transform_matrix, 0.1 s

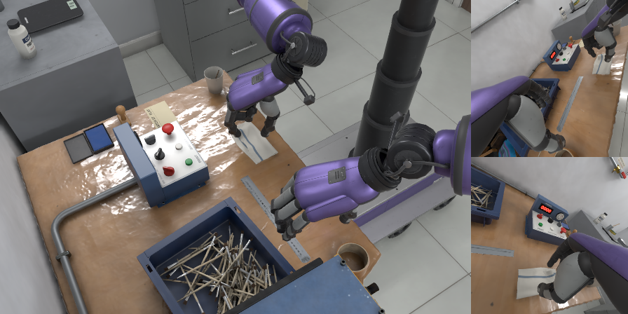R 588 -35 62, 1 -1 -100, 86 -51 1, 36, tips 27 39 217, 27 125 219, 11 76 130, -17 71 116, -38 68 104. L 632 360 157, 0 0 -100, -82 57 0, 112, tips 26 -13 218, 37 -151 219, 7 -151 219, -22 -152 213, -48 -156 191. Camera 1043 774 1129, -27 -55 -79, -87 50 -5
right matrix: 0.507 0.862 0.007 0.588 0.862 -0.507 -0.013 -0.035 -0.008 0.012 -1.000 0.062; gripper: 0.036; thumb: 0.027 0.039 0.217; index: 0.027 0.125 0.219; middle: 0.011 0.076 0.130; ring: -0.017 0.071 0.116; little: -0.038 0.068 0.104
left matrix: -0.570 -0.822 0.001 0.632 -0.822 0.570 -0.003 0.360 0.002 -0.002 -1.000 0.157; gripper: 0.112; thumb: 0.026 -0.013 0.218; index: 0.037 -0.151 0.219; middle: 0.007 -0.151 0.219; ring: -0.022 -0.152 0.213; little: -0.048 -0.156 0.191

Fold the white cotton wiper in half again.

right matrix: 0.366 0.931 0.006 0.587 0.931 -0.366 0.001 -0.034 0.003 0.005 -1.000 0.062; thumb: 0.026 0.039 0.218; index: 0.026 0.125 0.219; ring: -0.018 0.071 0.115; little: -0.037 0.068 0.105
left matrix: -0.570 -0.822 0.000 0.631 -0.822 0.570 -0.003 0.360 0.002 -0.002 -1.000 0.157; ring: -0.022 -0.153 0.213
